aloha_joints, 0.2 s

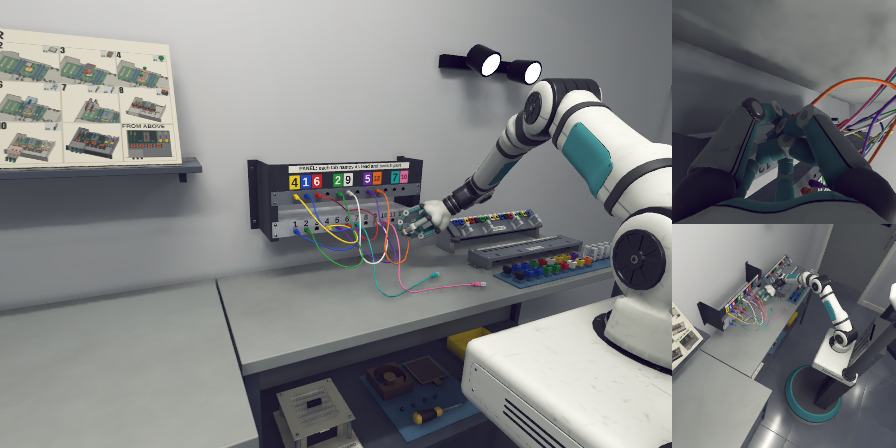R joints 26 54 72 62 63 -152, 766 -127 980, 45 65 -61, -18 74 65, 12, tips 0 0 135, -15 4 114, 8 15 140, -12 21 144, 21 7 89. Torso joints 703. Base. Camera -106 509 1308, 88 -40 -27, -41 -91 2
[0.458, 0.951, 1.256, 1.082, 1.097, -2.644, 0.07, 0.000, 0.000, 0.135, -0.015, 0.004, 0.114, 0.008, 0.015, 0.140, -0.012, 0.021, 0.144, 0.021, 0.007, 0.089, 0.703, 0.000, 0.000, 0.000]

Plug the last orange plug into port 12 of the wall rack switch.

[0.462, 0.932, 1.287, 1.082, 1.094, -2.649, 0.06, 0.000, 0.012, 0.125, -0.019, 0.006, 0.107, 0.007, 0.002, 0.133, -0.014, 0.015, 0.142, 0.020, 0.006, 0.093, 0.703, 0.000, 0.000, 0.000]
